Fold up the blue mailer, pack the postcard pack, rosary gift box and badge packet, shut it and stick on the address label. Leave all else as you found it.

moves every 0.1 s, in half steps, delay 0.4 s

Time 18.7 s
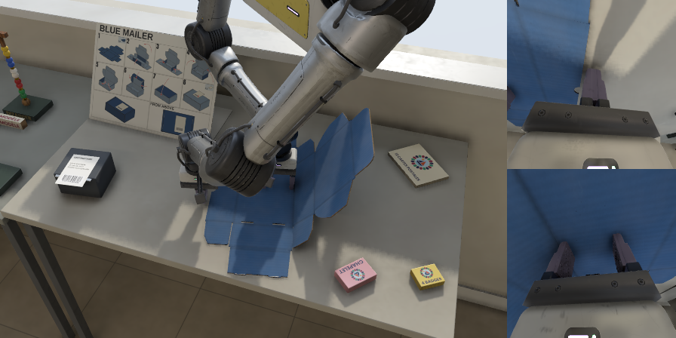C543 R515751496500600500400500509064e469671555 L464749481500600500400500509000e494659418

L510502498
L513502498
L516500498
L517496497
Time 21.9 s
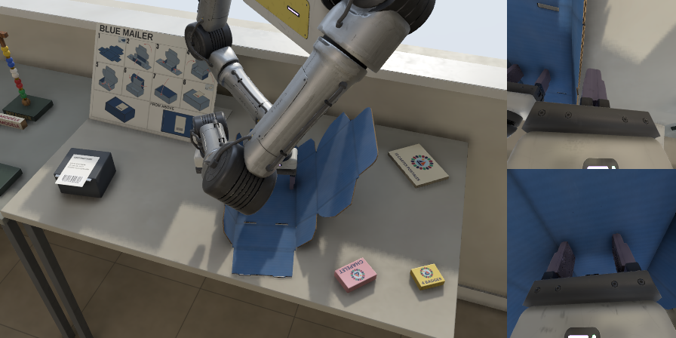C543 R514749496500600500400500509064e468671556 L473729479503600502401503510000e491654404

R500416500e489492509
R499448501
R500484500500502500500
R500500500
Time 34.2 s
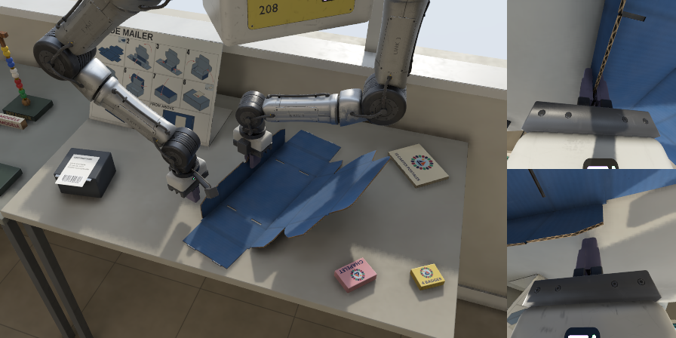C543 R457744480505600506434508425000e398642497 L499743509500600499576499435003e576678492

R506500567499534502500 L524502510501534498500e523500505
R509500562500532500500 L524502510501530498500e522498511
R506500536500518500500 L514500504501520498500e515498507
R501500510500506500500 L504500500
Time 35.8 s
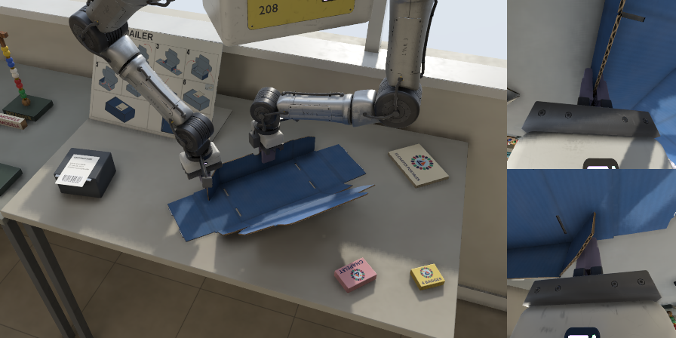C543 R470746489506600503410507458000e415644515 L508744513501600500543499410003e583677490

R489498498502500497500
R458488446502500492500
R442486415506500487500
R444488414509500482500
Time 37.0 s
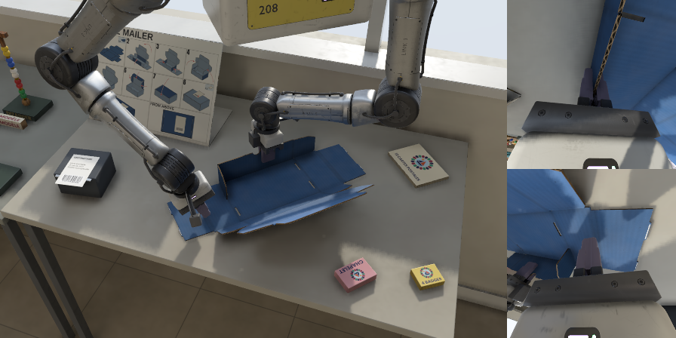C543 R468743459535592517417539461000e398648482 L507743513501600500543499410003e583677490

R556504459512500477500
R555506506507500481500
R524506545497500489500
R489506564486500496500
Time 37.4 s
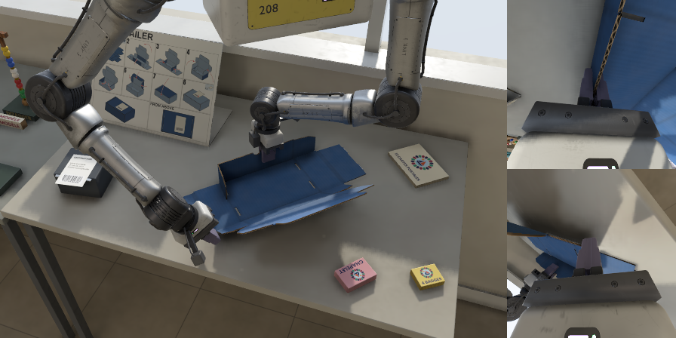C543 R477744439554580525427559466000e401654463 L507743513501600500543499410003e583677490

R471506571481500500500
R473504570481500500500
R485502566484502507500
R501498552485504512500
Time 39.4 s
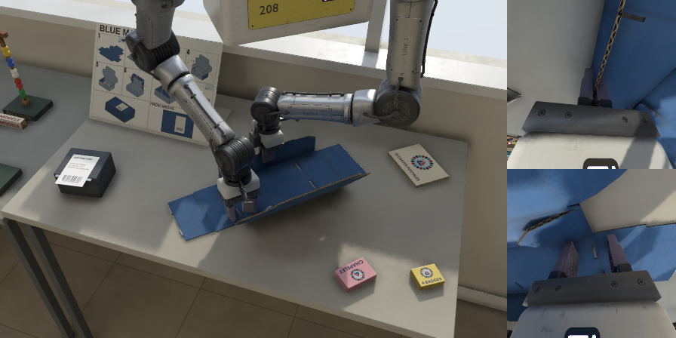C543 R490749467505599489409500458058e440655518 L508743513500600500543500410003e583677490

R497494520515500507500
R497500498
R509504463502500501500
R526506434
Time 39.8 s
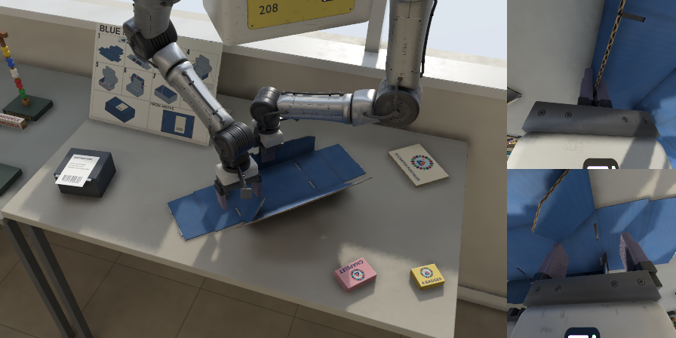C543 R489742476501600497409500458093e439650524 L507743513500600500543500410003e583677490

R524504449
R508502484
hold
R499500502
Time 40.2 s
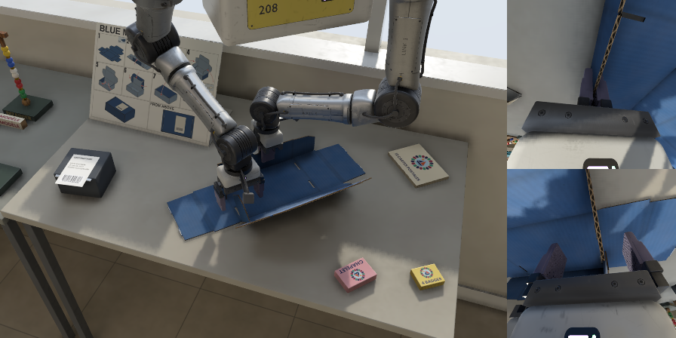C543 R491742469500600500409500458094e442655519 L507743513500600500543500410003e583677490

hold
hold
hold
R498510503
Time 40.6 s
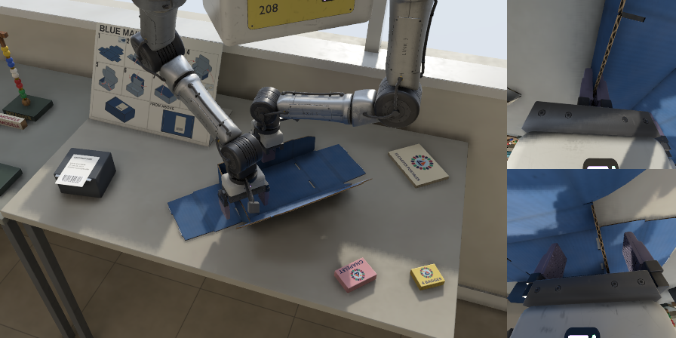C543 R492743467500600500409500458094e443656518 L507743513500600500543500410003e583677490

R495520509
R494516513
R492508516
R490508520
R490510520
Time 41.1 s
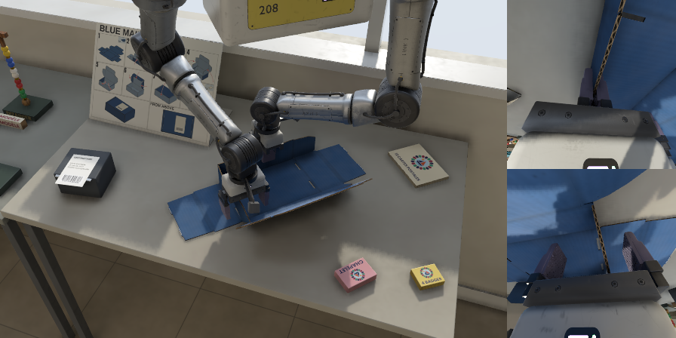C543 R492744467500600500409500458094e443656518 L507743513500600500543500410003e583677490

R491512518
R493512519
R494512517
R492510516
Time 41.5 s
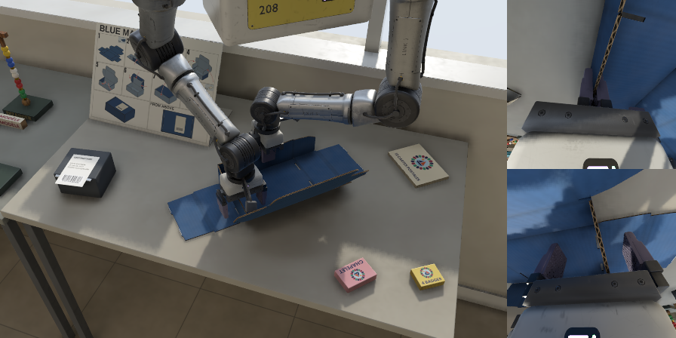C543 R490746471500600500409500458094e442654520 L507744513500600500543500410003e583677490

R492512516
R491514518
R492514516
R492514516
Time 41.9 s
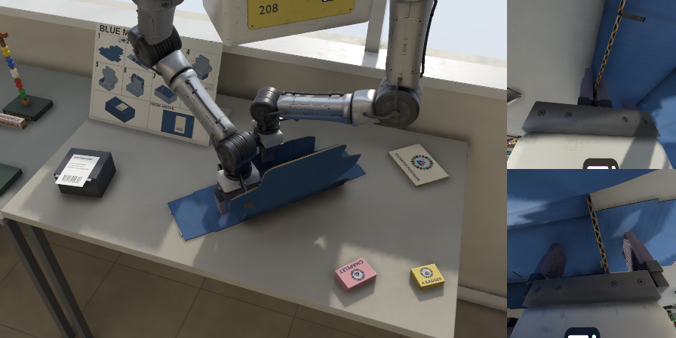C543 R488747475500600499409500458094e441653521 L507744513500600500543500410003e583677490

R493516515
R493518515
R495514509
R498512503 L500500500500500500521
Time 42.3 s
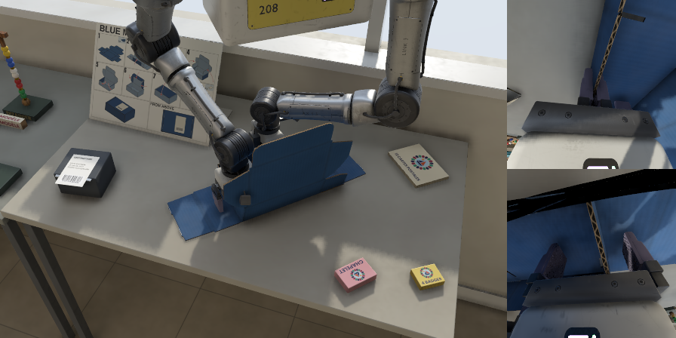C543 R486749479500600499409500458094e440651522 L507744513500600500543500410003e583677490

R498514503
R498514503502500501500
hold
R501514503 L501494498
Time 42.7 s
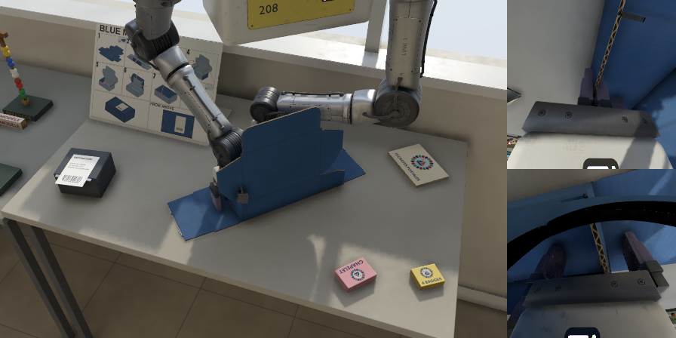C543 R485751481500600499409500458094e440651523 L507744513500600500543500410003e583677490

L503456499500502500500
L504422505500498500477
L503440523502476501500e515500526
L503476542502452501500e512500554
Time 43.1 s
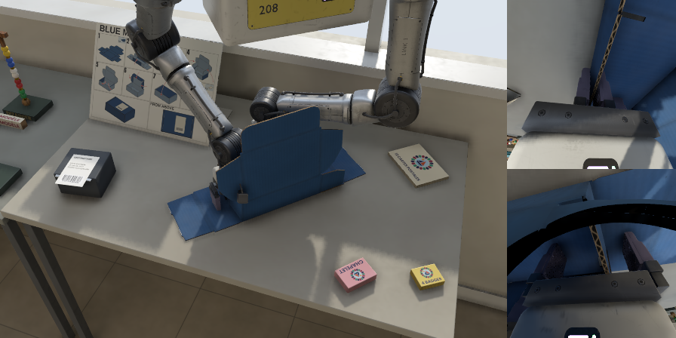C543 R485751482499600499409498458094e440651523 L507743513500600500543500410019e583677490

L509496547501444503500e519498568
L521504543501442503500e529494567
L532512531501440503500e541490560
L541518525501442503500e547486554
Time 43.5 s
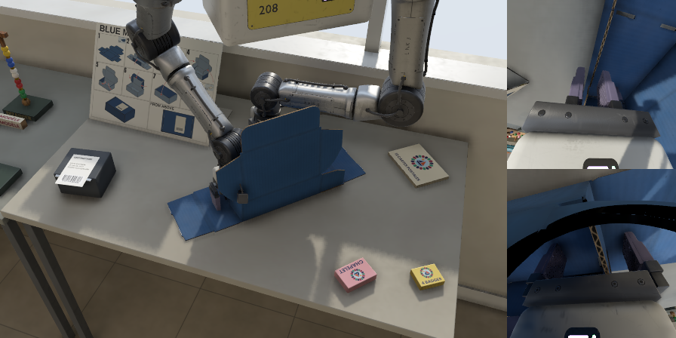C543 R485751482499600499409498458094e440651523 L507732516499600501554501416015e586677495

L546520524501442503500e548482553
L547520522501442503500e547480550
L546520521501442503500e543478548
L546520521501442503500e541476548
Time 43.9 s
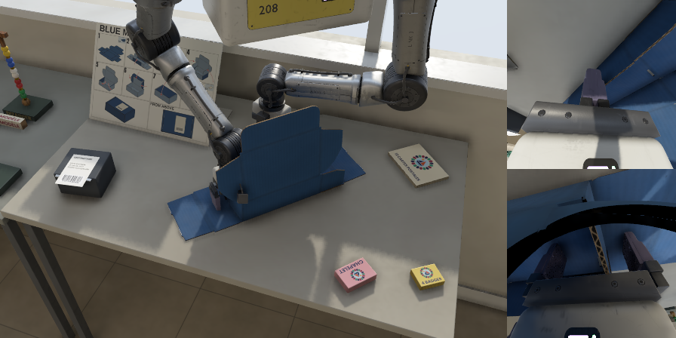C543 R485751482499600499409498458094e440651523 L512733524497600501585503447000e594675509

L547520522501442503500e537474546
L547522522501442503500e535474542
L546522521501442503500e532474540
L544520520501446503500e526474537
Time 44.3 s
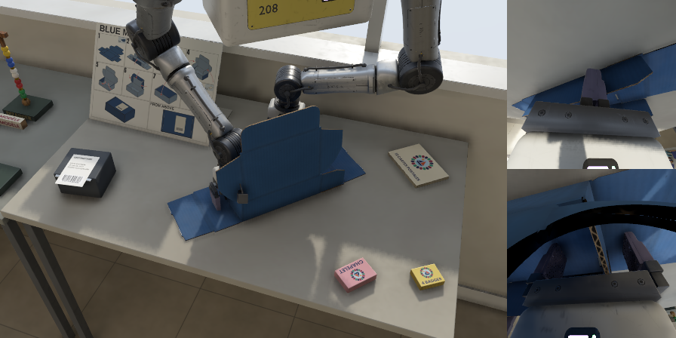C543 R485751482499600499409498458094e440651523 L522738529495600500599505489000e604670520

L527510514500466500500
L509502505
R501514503
hold
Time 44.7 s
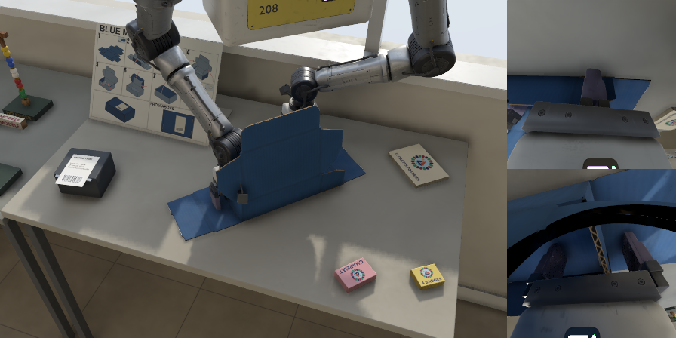C543 R485751482499600499409498458094e440651523 L532743534494600498594507533000e611664529

hold
L519506458
L532512417499500502500e531504453
L515512394e517514442
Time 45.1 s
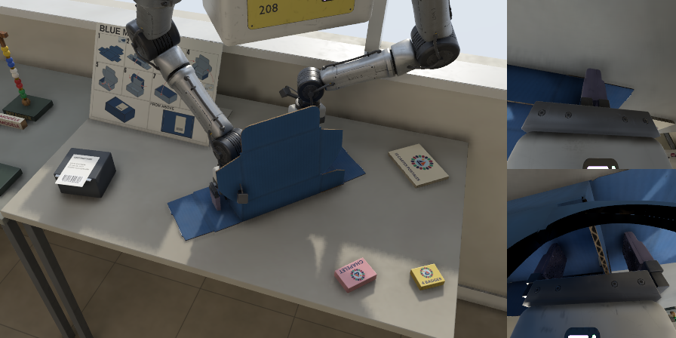C543 R485751482499600499409498458094e440651523 L534744535494600497590507542000e612664530

L482508400e488524446
L444506419502500501500e456532457
L423504446e433534468
L416502484e427528488
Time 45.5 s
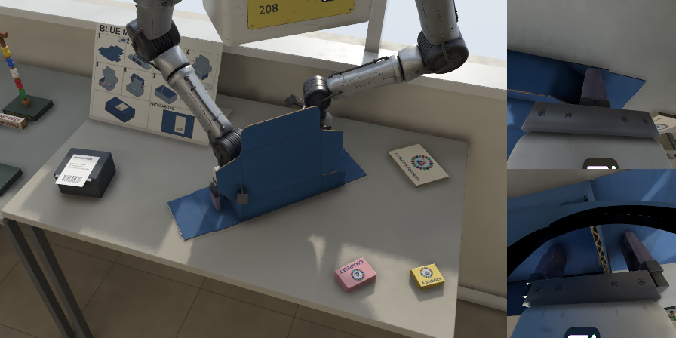C543 R485751482499600499409498458094e440651523 L538746520493600497590507542000e615665522

L436502512e443518505
L498498511498500503500e503498507
L562494491496500507500e564478499
L593494498495500509500e591464504
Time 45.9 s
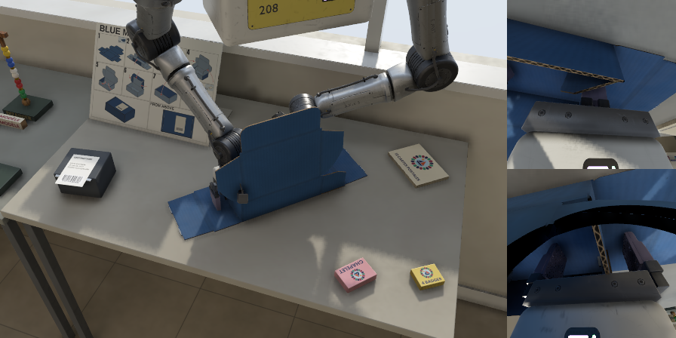C543 R485751482499600499409498458094e440651523 L523747508493600497590508542000e603672515

L594494515495500511500e592456514
L593492512492500516500e593448512
L595492495490500520500e595440506
L592492484489500522500e588438502
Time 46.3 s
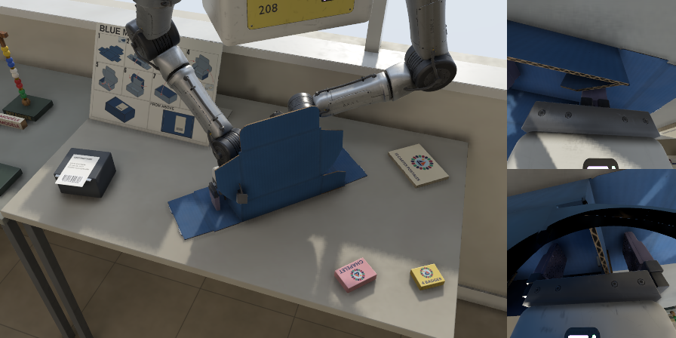C543 R484751482499600499409499458094e440651523 L531746508489599495590512542000e612668516

L588492474490500524500
L572494451488500528500
L557498429485500528500
L544502417487500529500
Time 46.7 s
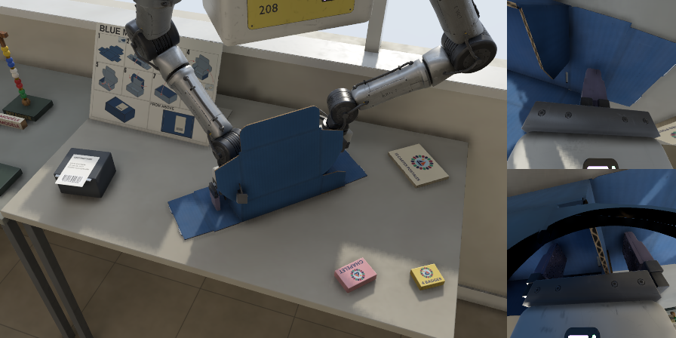C543 R484751482499600499409499458094e440651523 L551744508475596488587528540000e632656518

L531502416488500528500
L497504432488500523500
L465508462490500517500
L456510503490500505500e466526529
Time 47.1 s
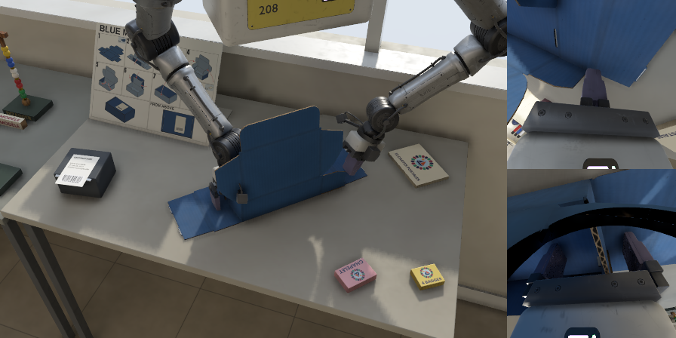C543 R485751482499600499409499458094e440651523 L564743494455587480579549536000e643646515

L466508536487500494500e462516561
L474508550485498491500e457510582
L472508549484498488500e453508581
L464502544487498478500e455512559
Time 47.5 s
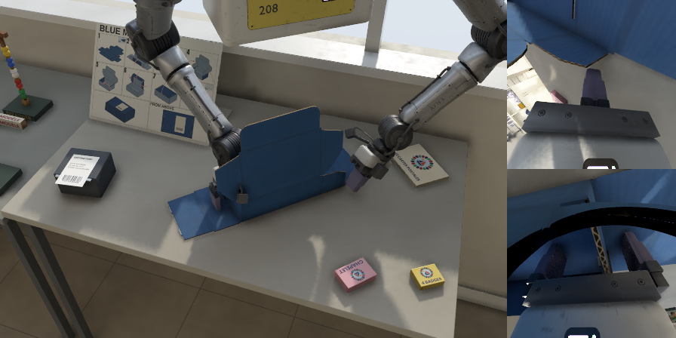C543 R485751482499600499409499458094e440651523 L560745485445579473572562531000e640650516

L455496536494496468500e454520537
L446494519501494463500e448532515
L440494506508492465500e440540498
L442494495514492469500
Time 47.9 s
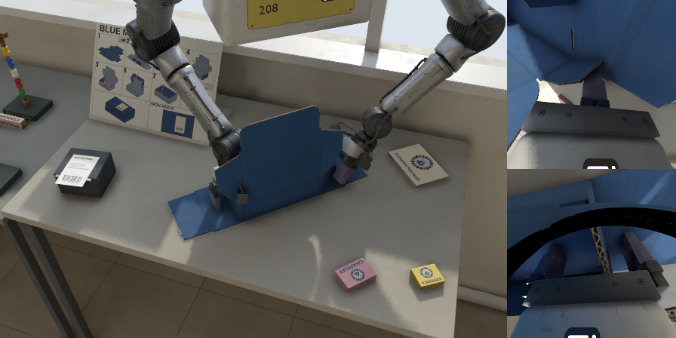C543 R485751482499600499409499458094e440651523 L553746496454581463578556526000e630652531

L443492493517494473500
L447492487517494473500
L448492478514492473500
L460494462506494475500
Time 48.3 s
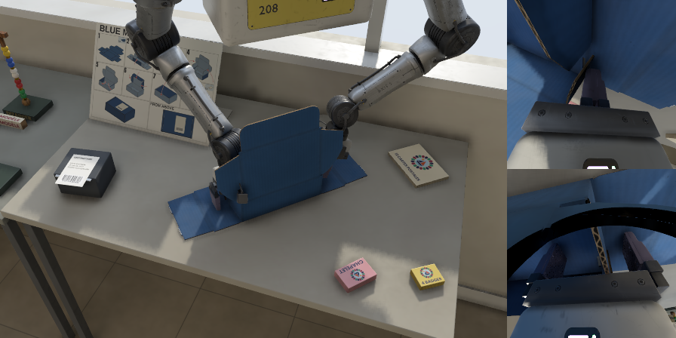C543 R485751482499600499409499458094e440651523 L541745498478591466588533533000e618659532

L478496459501496479500e448526478
L513502498510498492500e497506489
L545508546522500506500e545484507
L574508564526500511500e574468513
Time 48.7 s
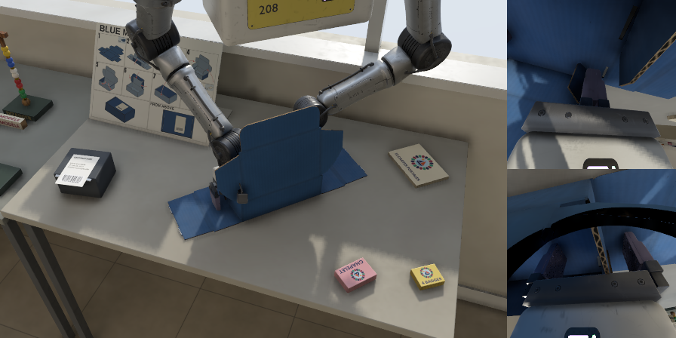C543 R485751482499600499409499458094e440651523 L530743493499596474591512539000e602667530

L588504556523500509500e583460511
L590500553514500504500e576456514
L588498559510498499500e568452518
L586498562508498498500e561452519
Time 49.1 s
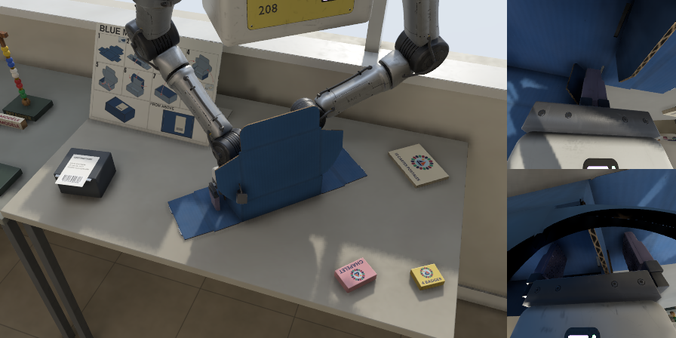C543 R484751482499600499409499458094e440651523 L538744498499599487591507541000e609665530

L586498559507500497500e557450518
L582498557507500497500e552452515
L574502552505500499500e543458510
L553518537504500498500
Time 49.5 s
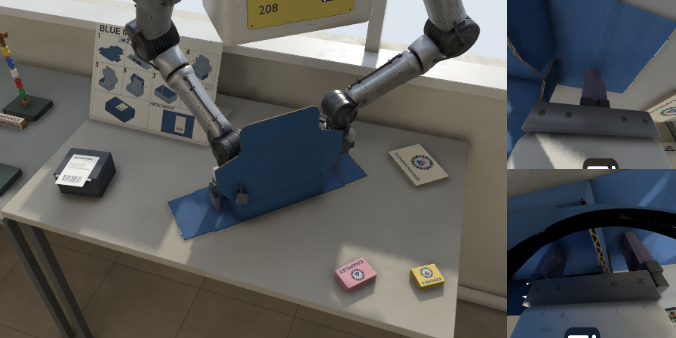C543 R484751482499600499409499458094e440651523 L557744511498600495591504542000e624655534

L532530524
L513522510
hold
hold
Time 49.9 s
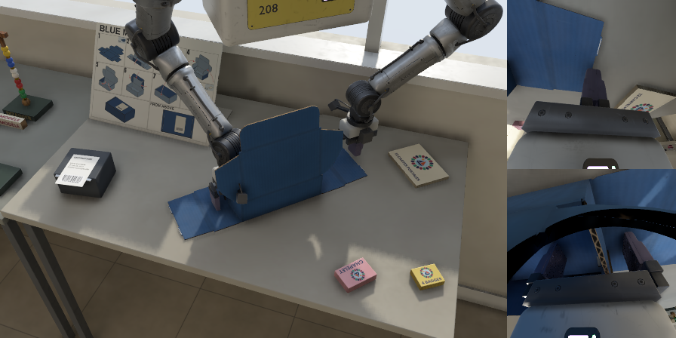C543 R485751482499600499409499458094e440651523 L572746522499600500591501542000e633646536

hold
hold
hold
hold
L503498499
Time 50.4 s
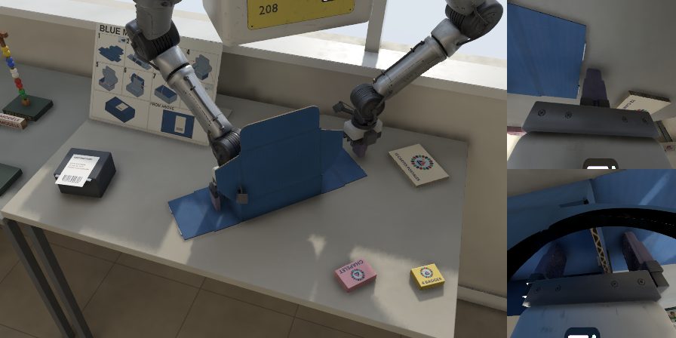C543 R484751482499600499409499458094e440651523 L574749523500600500591501542000e633647536

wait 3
L504502493501502498500
L507504488503504499500
L502514489
L498522496
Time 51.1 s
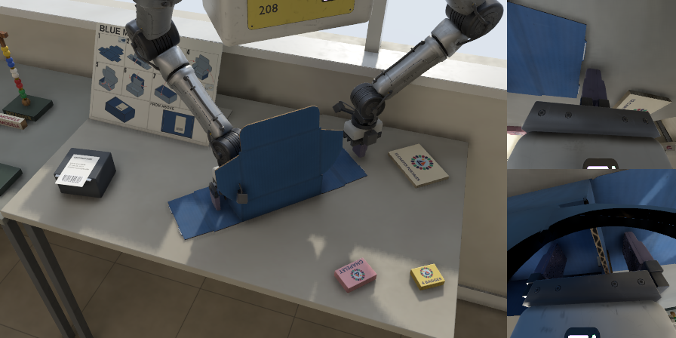C543 R485751482499600499409499458094e440651523 L574748523500600500591501542000e633646536

L495518497
L498508499
L497502498
L496502500
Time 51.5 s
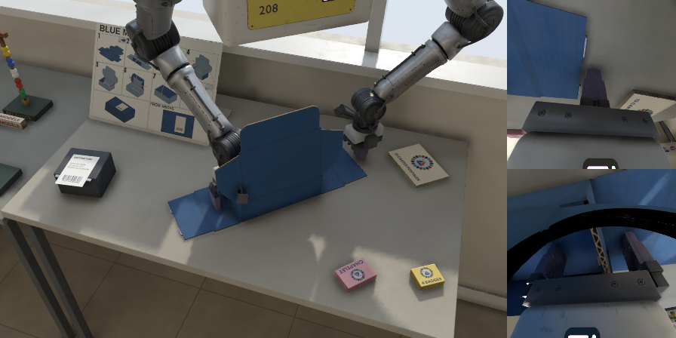C543 R485751482499600499409499458094e440651523 L574751521500600501591500541000e632649535

L495502497
L492500498
L490496496
L497492498499502502500
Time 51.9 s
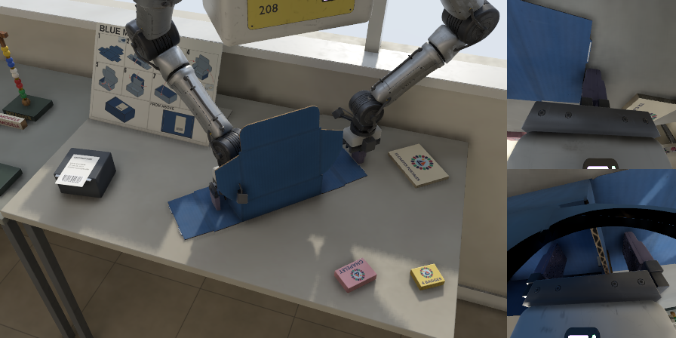C543 R485751482499600499409499458094e440651523 L573752520500600501591500541000e631650535

L495484497495500511500
L490480496489500522500
L489474495487500529500
L485466493485500536500
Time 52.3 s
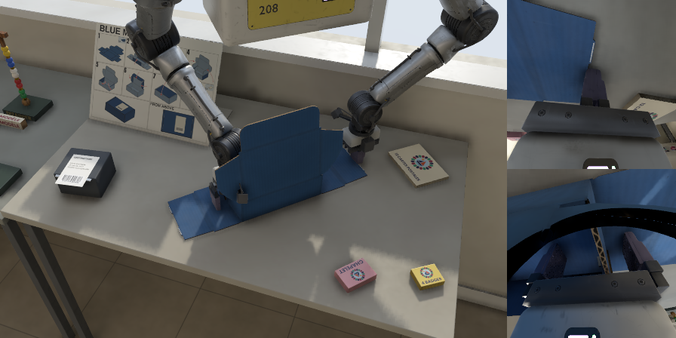C543 R485751482499600499409499458094e440651523 L572751520500600501592500540000e630650535

L478458489485500536500e531464503
L472456488484500535500e526470504
L464470485485500533500e509486508
L457494483488500528500
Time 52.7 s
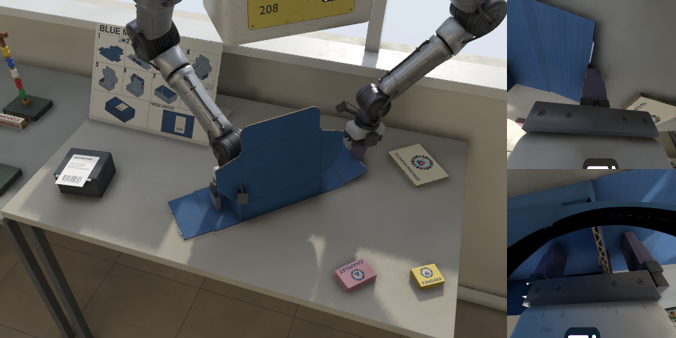C543 R485751482499600499409499458094e440651523 L571746520481598492589521539000e636643536

L446530477494500517500
L437556473
L457532478499500502500
L470500488
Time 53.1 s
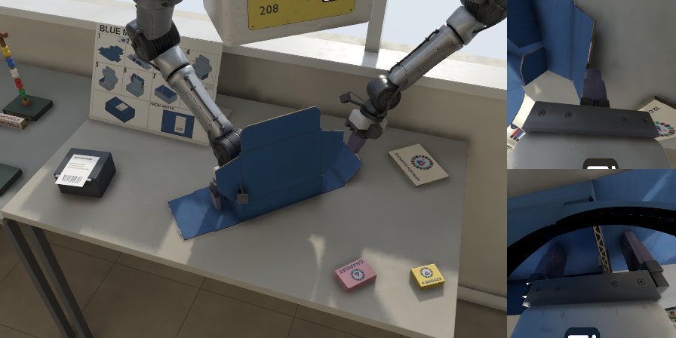C543 R485751482499600499409499458094e440651523 L566740517460590482582544536000e639639538

L486472496502500497500
L485464493503500495540
L476462490503500495540
L469464486502500492540
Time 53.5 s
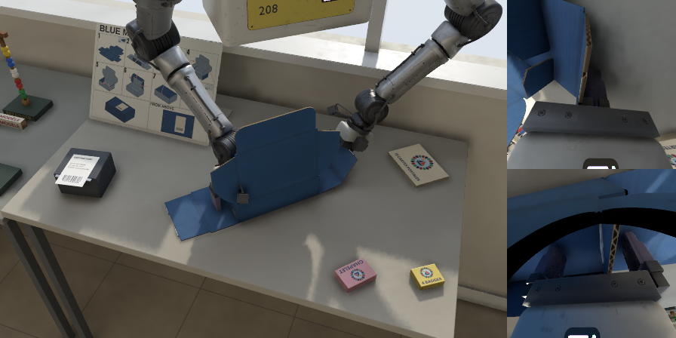C543 R485751482499600499409498458094e440651523 L556746513457588481581547536000e632647536

L461466483502500492540e488516488
L453470478504500493540
L450478479504500493536
L453486478502500492500
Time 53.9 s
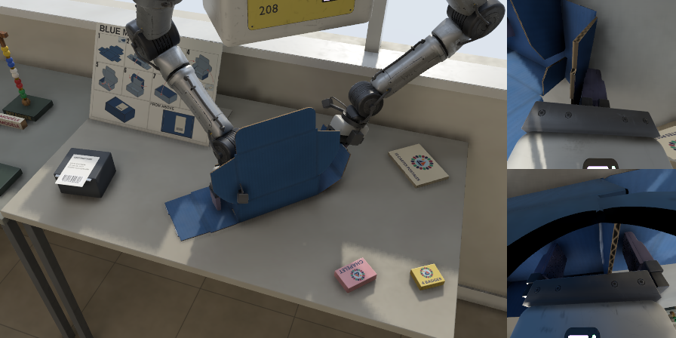C543 R485751482499600499410499457094e440651523 L552738511462591483583542537007e633647536

L456492480502500492500
L458498481
L461502483501500498500
L464506485
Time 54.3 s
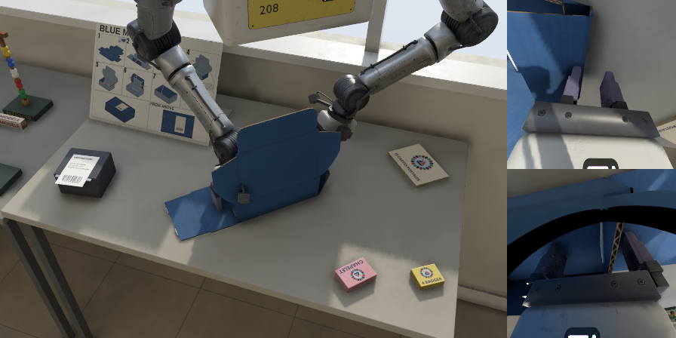C543 R485751482499600499409498458094e441651523 L542732507466593486585536538043e628652534

L472514488
L480520490501500498500
L484524492505500489500e470524484
L487526494510502476500
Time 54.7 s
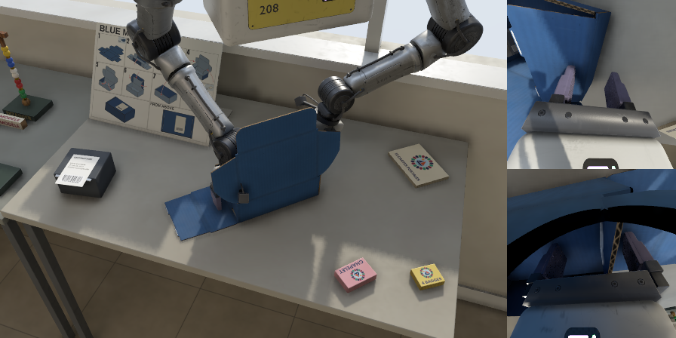C543 R485751482499600499409498458094e440651523 L534732503469594487586534538051e621658533

L491528495514502469500
L497530498515500467500
L500530500514500469500
L502530501513500471492
